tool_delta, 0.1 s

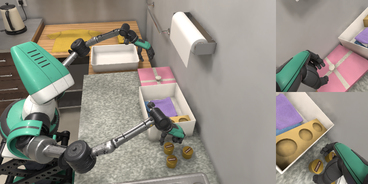R 152 823 635, -11 99 -4, 92 12 38, 68, tips 15 6 125, 24 88 126, 6 88 125, -10 40 66, -21 39 60. L 54 704 1162, 13 99 -1, -99 13 8, 29, tips 15 -25 124, 21 -68 126, 4 -69 126, -13 -69 121, -28 -71 109. Base. Camera 890, 0 64 77, 100 0 0

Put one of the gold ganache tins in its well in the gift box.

R499500505500500500501t500500500i500501500r500500500l500501499 L500500500500500500499t500500500i500500500m500500500r500500500l500500500 B500500500
